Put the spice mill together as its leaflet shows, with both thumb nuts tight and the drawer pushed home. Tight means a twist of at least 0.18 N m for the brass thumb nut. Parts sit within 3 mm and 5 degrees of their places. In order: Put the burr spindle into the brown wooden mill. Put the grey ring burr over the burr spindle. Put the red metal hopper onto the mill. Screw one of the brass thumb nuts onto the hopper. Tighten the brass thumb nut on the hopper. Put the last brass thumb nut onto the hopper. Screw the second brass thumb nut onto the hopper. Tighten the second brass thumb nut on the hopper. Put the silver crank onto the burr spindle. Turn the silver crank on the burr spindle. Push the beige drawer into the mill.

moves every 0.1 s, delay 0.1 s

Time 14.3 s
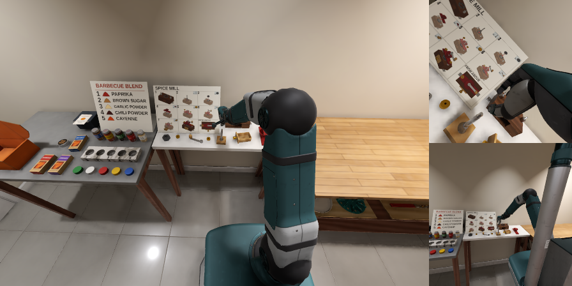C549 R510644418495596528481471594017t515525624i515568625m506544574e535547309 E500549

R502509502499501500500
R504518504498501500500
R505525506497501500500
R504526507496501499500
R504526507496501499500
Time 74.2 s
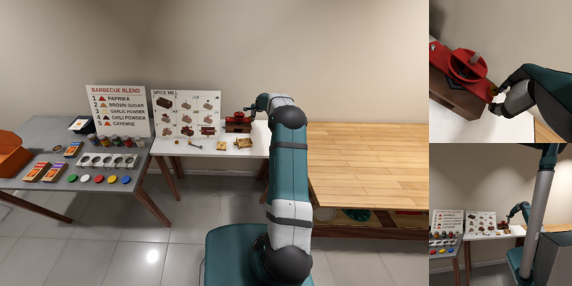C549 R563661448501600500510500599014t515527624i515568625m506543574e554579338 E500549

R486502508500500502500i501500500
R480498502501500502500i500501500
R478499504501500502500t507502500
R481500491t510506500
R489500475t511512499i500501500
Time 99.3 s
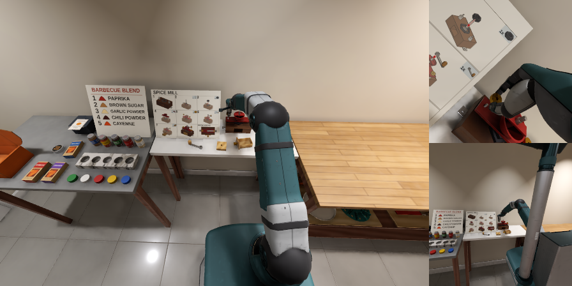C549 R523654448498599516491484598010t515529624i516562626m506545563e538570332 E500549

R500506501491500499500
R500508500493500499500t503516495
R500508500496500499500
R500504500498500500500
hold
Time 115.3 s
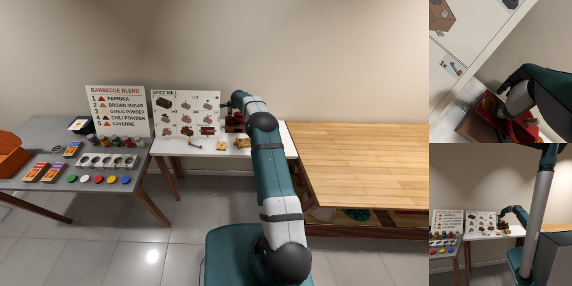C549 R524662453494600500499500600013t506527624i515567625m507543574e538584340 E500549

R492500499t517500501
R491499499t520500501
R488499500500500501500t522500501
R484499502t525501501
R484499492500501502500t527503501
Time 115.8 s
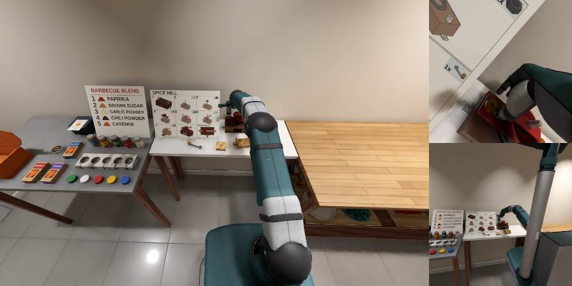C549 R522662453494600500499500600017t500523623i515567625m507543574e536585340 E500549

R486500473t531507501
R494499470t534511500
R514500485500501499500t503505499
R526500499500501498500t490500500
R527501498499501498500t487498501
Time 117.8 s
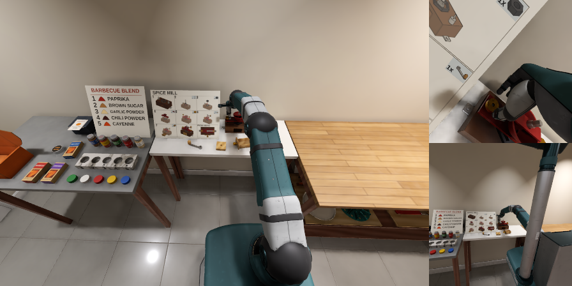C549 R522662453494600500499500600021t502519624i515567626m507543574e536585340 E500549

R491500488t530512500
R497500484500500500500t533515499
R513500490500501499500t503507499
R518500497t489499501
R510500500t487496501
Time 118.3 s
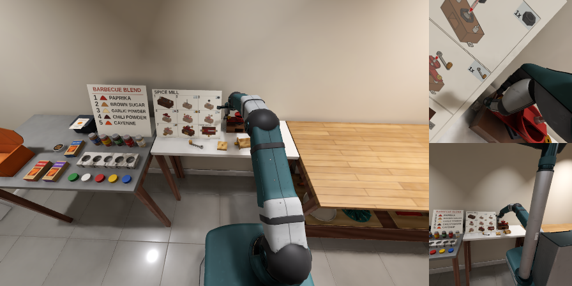C549 R522662449493600500499500600010t530530623i515567626m507543574e538579338 E500549

R502500500t490497500
hold
R501500500
R502500500500500500500
R507500500500500499500
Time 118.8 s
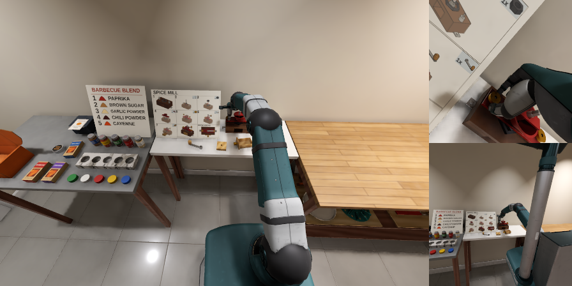C549 R524662449494600500500500600014t515526624i515567626m507543574e538579338 E500549

R510500505
R508500515500500499500
R502501517
R496501509
R492499500500500501500
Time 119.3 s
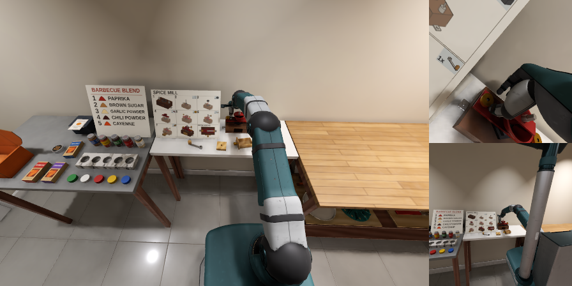C549 R527662453495600500500500600017t513524624i515567626m507543574e539584340 E500549

R491499498t503504500
R491500499t506504500
R492500499t509504501
R492500498500500501500t512504501
R491500498t515504501
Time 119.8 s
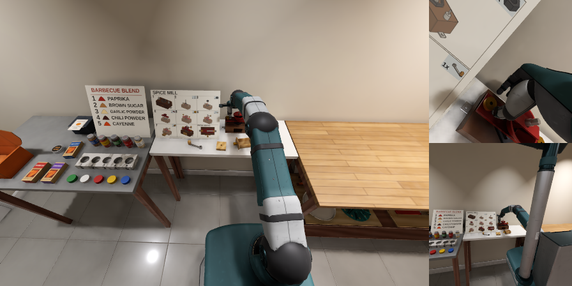C549 R524662453494600500499500600016t506524624i515567626m507543574e538584340 E500549

R491500498t518505500
Rt521505500
Rt523506499
Rt525507499
Rt527508499
R492499501t529509498
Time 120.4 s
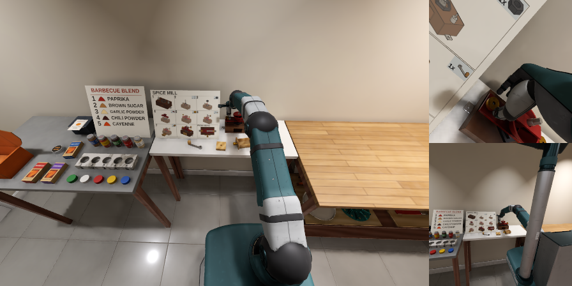C549 R522662452494600499499501600017t504524624i515567626m507543574e537583340 E500549

R488499501501501501500t530510498
R485500502501501502500t531511498
R486499502t533513497
R490499504t528519495
R504501502t495501500
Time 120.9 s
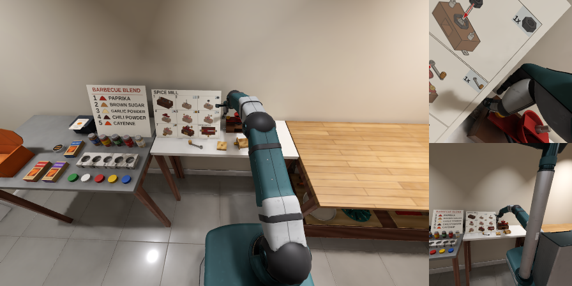C549 R519662453493600500499500600007t535533621i515567626m507543574e537584340 E500549

R508500500t485494503
R504500500t484492503
R501500500t488496501
R502500495
R503500486t495499500
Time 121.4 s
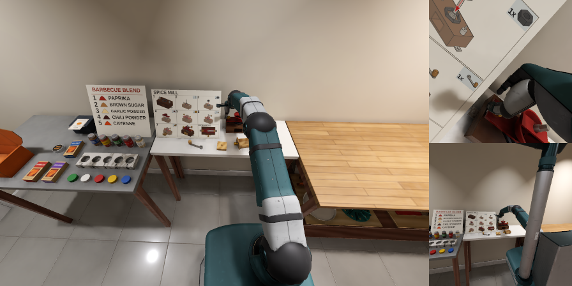C549 R520662452492600500500500600012t520528624i515567626m507543574e537583339 E500549

R509500484500500499500t494498501
R519499490500500498500t494498501
R520500504500500498500t498499500
R513501517499500498500t501500500
R503501519
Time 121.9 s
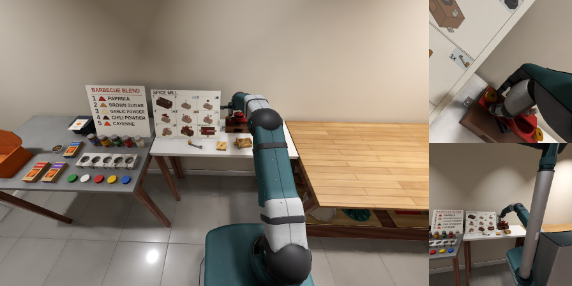C549 R527662452495600500500500600015t514526625i515567626m507543574e539581339 E500549

R496500510500500500500
R491499501501500501500
R490499499t504505499
R491500500500500501500t507505499
R491500500t510506500
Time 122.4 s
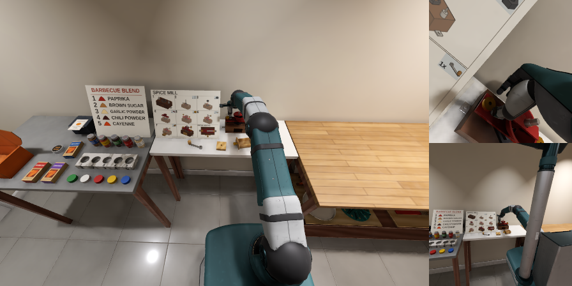C549 R525662454494600500500500600018t507523624i515567626m507543574e538585340 E500549

R489499500t513507500
R489499500501500501500t516507500
R489500499t520508500
R489499499t522509500
R489499500t525511499
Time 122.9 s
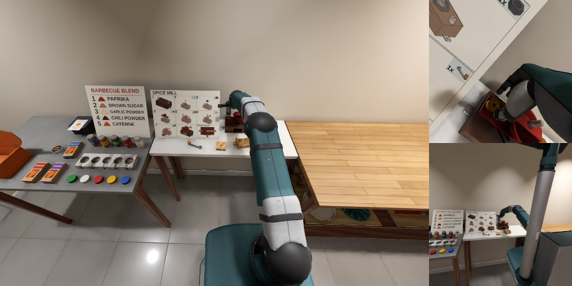C549 R521662453493600500499500600019t501521623i515567626m507543574e536584340 E500549

R491500501500501501500t527513499
Rt530515498
Rt532517497
Rt533518497
R495499502t534520496
R499499502t535521495
R502499500501501500500t535522494
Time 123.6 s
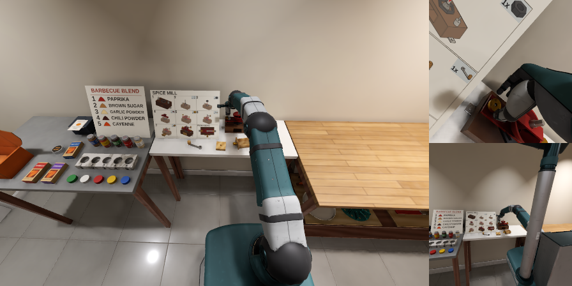C549 R521662453493600500499500600020t502521623i515567626m507543574e536584340 E500549

R502499497t534523493
R499499494t532523492
R495498493t529521492
R493498495
Rt517518492
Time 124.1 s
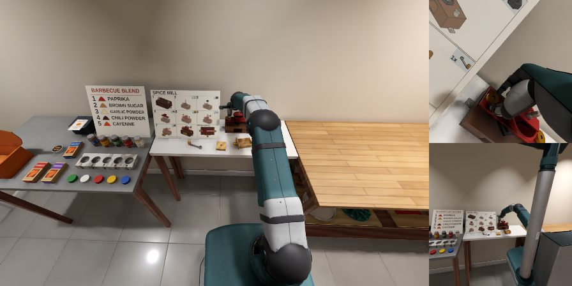C549 R523662450494600501499499600005t533535621i515567626m507543574e537579338 E500549

R505501500t492493504
R506499500500501501500t482484508
R502499499t481484507
Rt485488504
Rt488493501
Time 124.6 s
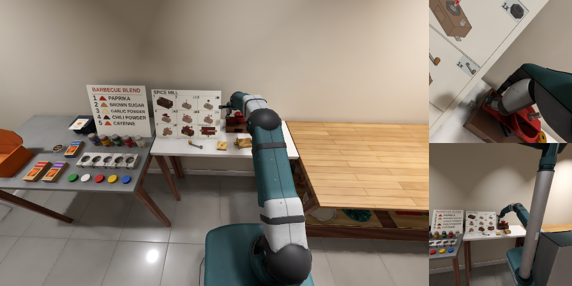C549 R524662449493600501500499600012t523529624i515567626m507543574e539579338 E500549

R500494500t489492500i500504500
R498483500t494496499
R496475493501499500500t500499500
R496473480502498499500
R494479465502497499500t503501500
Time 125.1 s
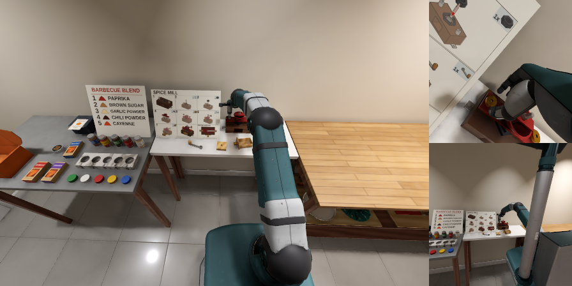C549 R524656448493600501500499600021t512521624i515571626m507543574e538575336 E500549

R492488454502497500500
R485496452503496500500
R475500455505494500500
R464500463507492500500
R454501475510490501500
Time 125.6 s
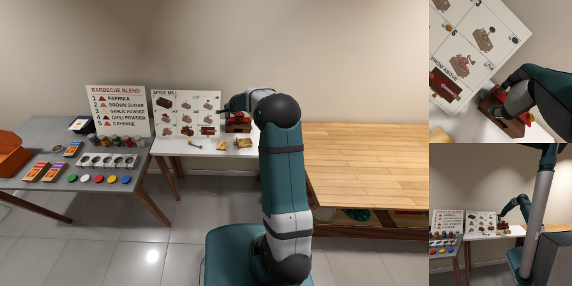C549 R517650428494599508493492599020t515522624i515571626m507543574e537556320 E500549

R449501486511489501500
R446502492511489501500
R446504493510489501500
R446509490509490501500
R450515488505490501500
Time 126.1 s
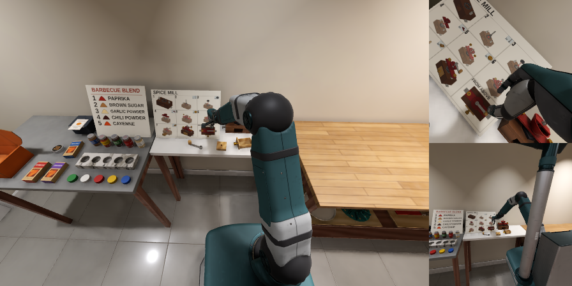C549 R490651420489596526474472592020t515522624i515571626m507543574e527554316 E500549

R455520485502491499500
R463523484499492498500
R469524483497493498500
R475522485496495498500
R479519487496495498500
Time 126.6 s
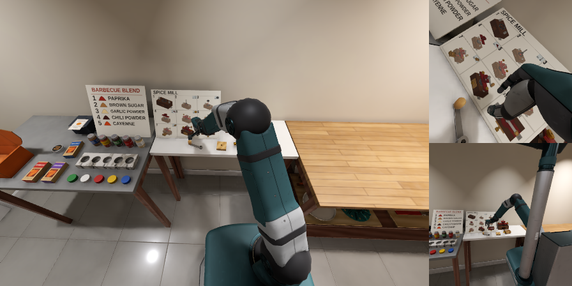C549 R471662412488596525460472588020t515522624i515571626m507543574e518559318 E500549

R483516488497496498500
R486513491497497498500
R490509494498498499500
R495504497
hold
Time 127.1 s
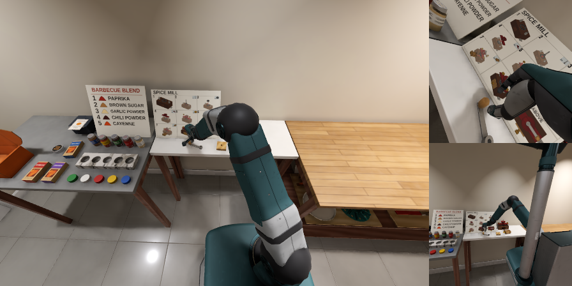C549 R464669408490598520455478586020t515522624i515571626m507543574e515562319 E500549

hold
hold
R498509503497500498500
R497518505494500497500
R496522506493500496500
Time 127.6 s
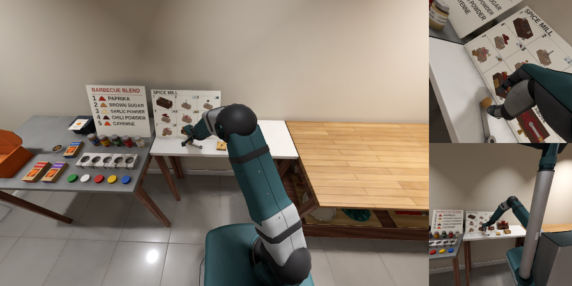C549 R463671408491598517454481587020t515522624i515571626m507543574e514563320 E500549

R497519505494500497500
R498515504495500497500
R499512503496500498500
hold
R500502500
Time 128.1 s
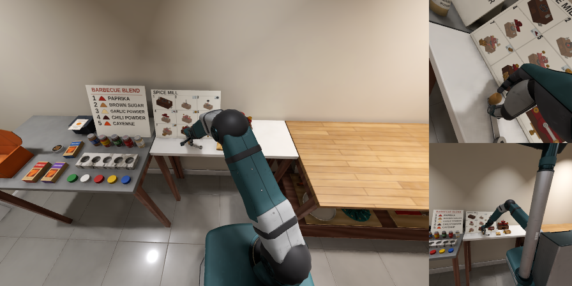C549 R462680410496600507453492588020t515522624i515571626m507543574e511571325 E500549

hold
hold
Rt500505500i500494500
hold
Rt500505500i500494500
Rt500505500i501494500
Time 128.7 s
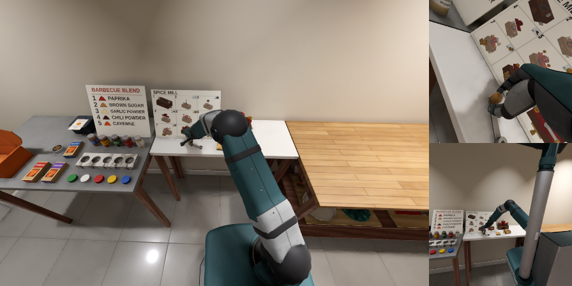C549 R462680410496600508454491588014t515526624i515566626m507543574e511571325 E500549

Rt500504500i501494500
Rt500504500i501493500
Rt500503499i500495498
Rt501508497i501490496m500500498
Rt501514496i502486495m500500497
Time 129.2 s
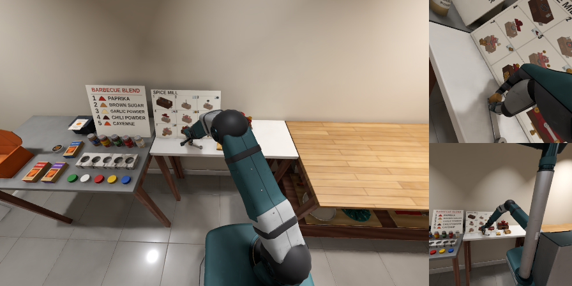C549 R462680410496600508454491588009t515528625i515562626m507543574e511571325 E500549

Rt501515495m500500497
Rt501515496m500500497
Rm500500497
Ri502486495m500500497
Rm500500497
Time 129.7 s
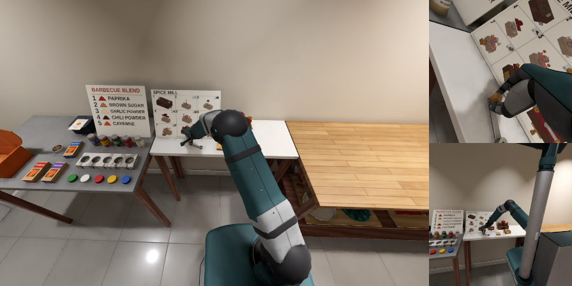C549 R462680410496600508454491588008t515530624i515561625m507544568e511571325 E500549

hold
R500498500m500500497
R500489500
R501477500m500500497
R502464501
R505456504501501500500
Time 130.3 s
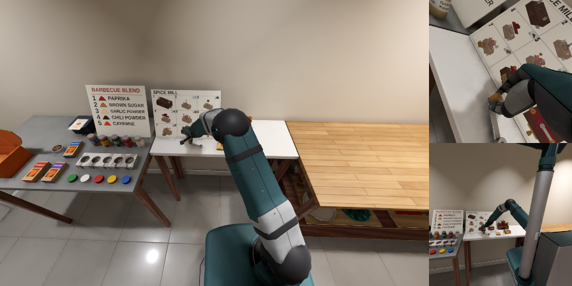C549 R462676410496600508454491588008t515529624i515561625m507544565e512568323 E500549

R513453510503503501500m500501499
R521455515505504502500
R526457518506505503500
R528458520506506503500
R528458520506506502500
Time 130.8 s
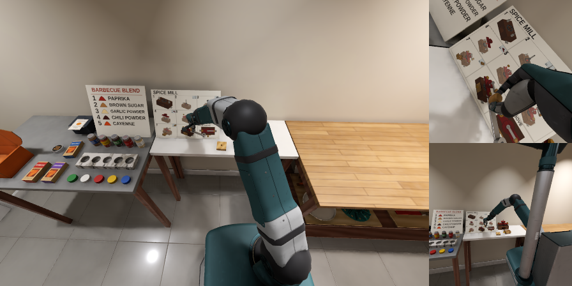C549 R469653416494599514458485590008t515529624i515561625m507545563e519558317 E500549

R529459521506505502500
R534466520504506501500
R540475521501507500500
R547487521498508500500
R550495520496509499500
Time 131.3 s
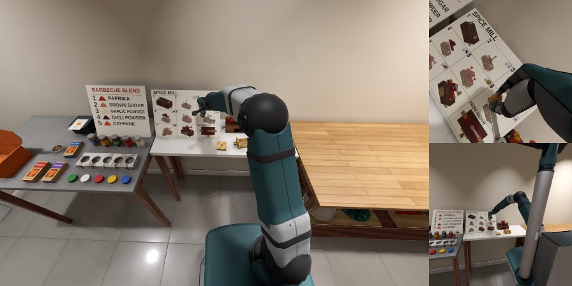C549 R488634427493597522470477593008t515529624i515561625m507545563e529552315 E500549

R552499519495509499500
R553500519495509499500
R552501521496508499500
R549500524496508499500
R537500532497506499500
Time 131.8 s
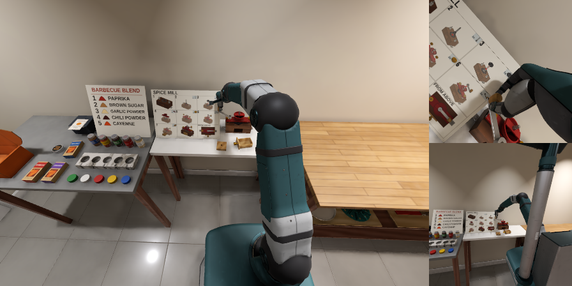C549 R513634438497599515485485598008t515529624i515561625m507545563e536557321 E500549

R523499540498504499500
R514501541499502499500
R511503538499502500500
R513507529499502500500
R514510522499502500500
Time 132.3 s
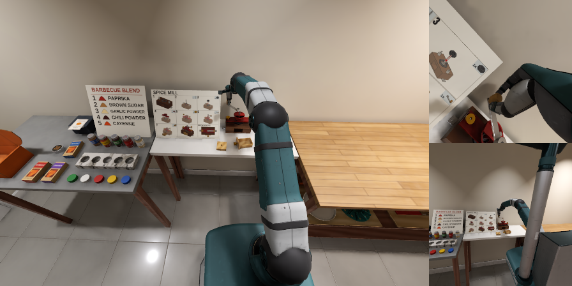C549 R523635456499599510491490599008t515529624i515561625m507545563e538576336 E500549

R513511515499502500500
R511510510499502500500
R507506505
hold
hold
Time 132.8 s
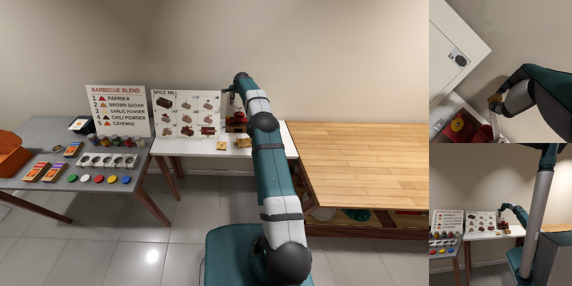C549 R528640462499600508494492599008t515529624i515561625m507545563e540585341 E500549

hold
R499503501499500500500
R498507501498500500500
R498507501
R499504500
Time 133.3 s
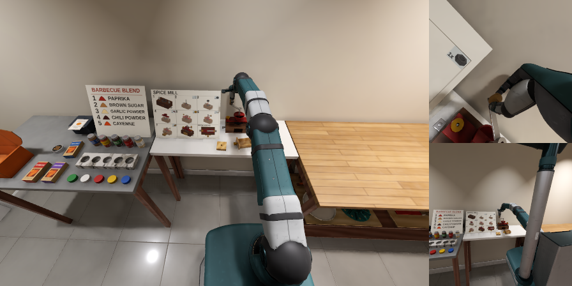C549 R528641462499600507494493600008t515529624i515561625m507545563e539588342 E500549

R500503500
R500503500
R500503500
R500503500
R500503500
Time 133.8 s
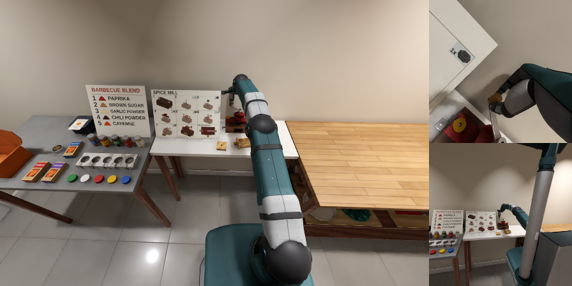C549 R527643462499600507494493600008t515529624i515561625m507545563e539588342 E500549

R500504500
hold
hold
hold
R501502499
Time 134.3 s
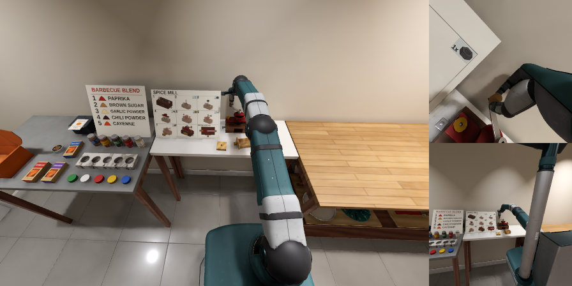C549 R527644462499600507494493600008t515529624i515561625m507545563e539589342 E500549

R500504499
R500506499
R500506500
hold
hold
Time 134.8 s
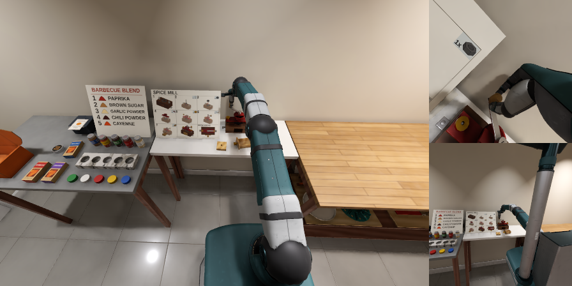C549 R527647462499600507494493600008t515529624i515561625m507545563e539589342 E500549

hold
Rt501508498i501494498
R500500500t499500500i500499500
Rt500498500i500502500
Rt500496500i500504500
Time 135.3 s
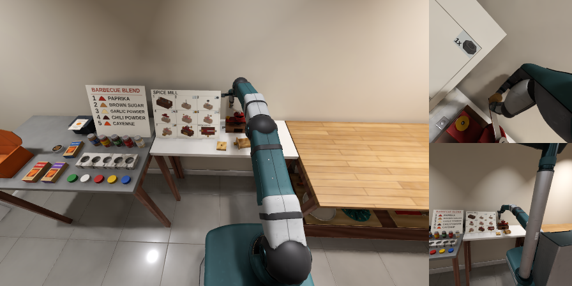C549 R527647462499600507494493600010t515528624i515562626m507545563e539589342 E500549

Rt500492500i500509500m500500502
Rt501494500i500509500m500497504
Rt501497500i500505500m500498508
Rm499499507
Rm499501506
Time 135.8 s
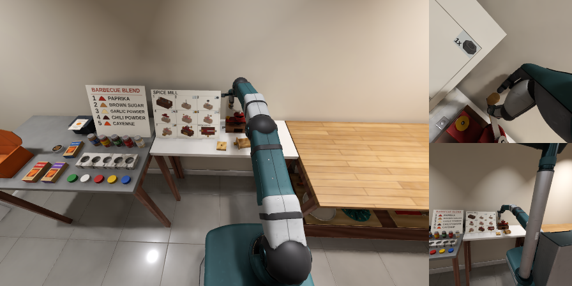C549 R527647462499600507494493600020t515522624i515572626m507542569e539589342 E500549

hold
hold
R507502497503500500500m500500502
R511505492506501500500
R503505484507500500500
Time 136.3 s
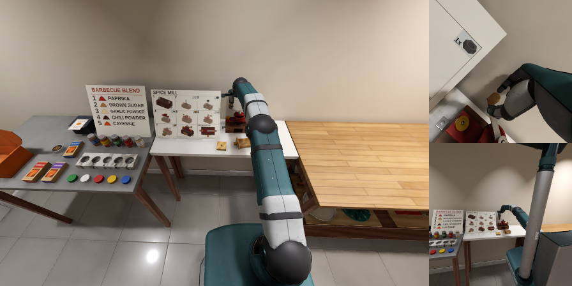C549 R529647461500600509494491599021t516522624i515572626m506543574e541583340 E500549

R489504477507498500500
R481503471504497500500
R482501467501497500500
R488500464500498500500
R493500463
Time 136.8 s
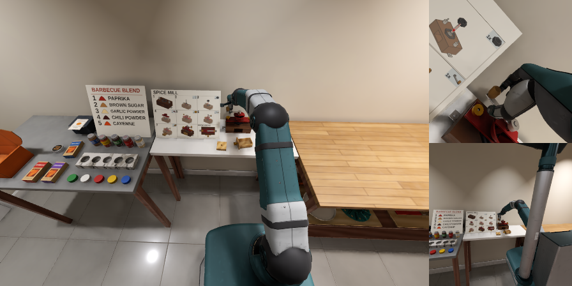C549 R524649448499598517490483598021t516522624i515572626m506543574e538566329 E500549

R499500463
R506500464
R514500466499502500500
R521500469499503500500
R526500474499504500500
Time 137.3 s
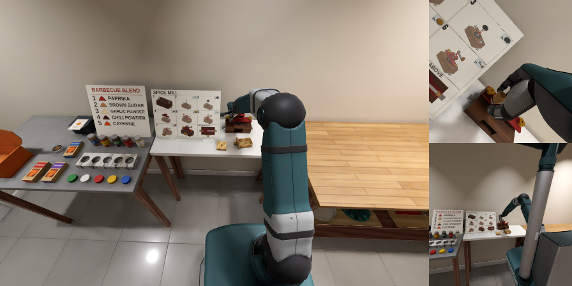C549 R526649430499598518491482598021t516522624i515572626m506543574e540553318 E500549

R529500482499505500500
R522500501499504500500
R514500520
R512501528500502500500
R516500525500503500500
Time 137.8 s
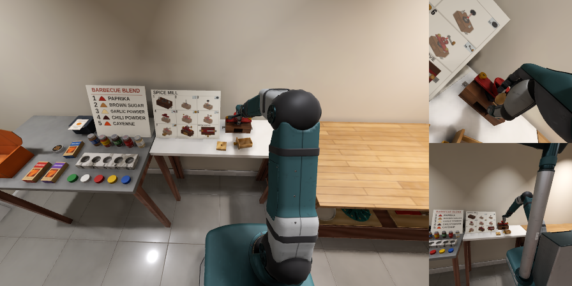C549 R537649429500599517497483599021t516522624i515572626m506543574e544554319 E500549

R526499516500504500500
R534499511501505500500t499506500
R536500514501506500500t499511499
R535501518501505500500t500515499
R529500523501504500500t503516499
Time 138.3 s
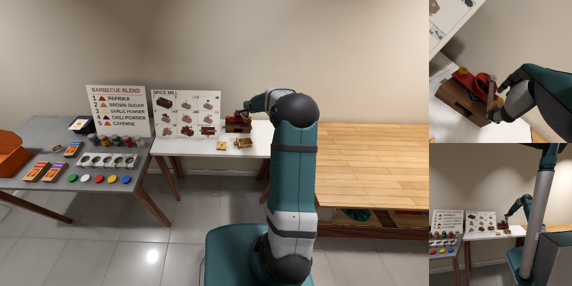C549 R551649437501599517506483598027t513516625i515572626m506543574e549559324 E500549

R525501523500503500500t502505500
R519499521500502500500t501498500
R513500518
R507500514501501500500
R505500510
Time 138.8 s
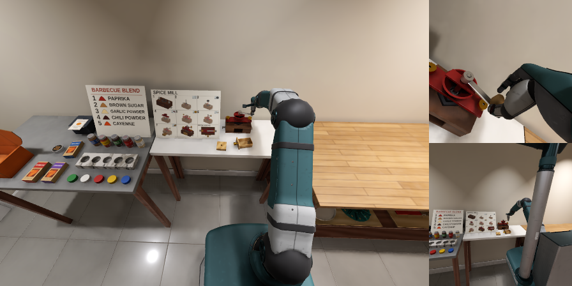C549 R560649447502599516510484598019t515523624i515572626m506543574e552567330 E500549

hold
hold
R500500498
R500500496
R500500496
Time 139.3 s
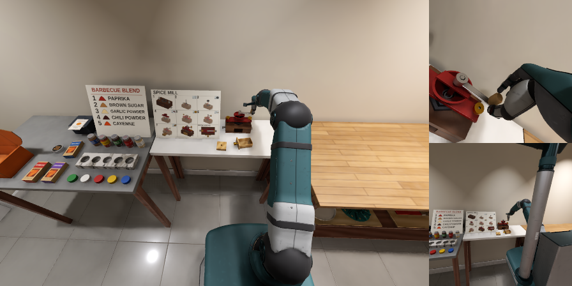C549 R561649449502599517510483598020t515523624i515572626m506543574e552567331 E500549

hold
hold
hold
R499500497
R498500495
R498499494
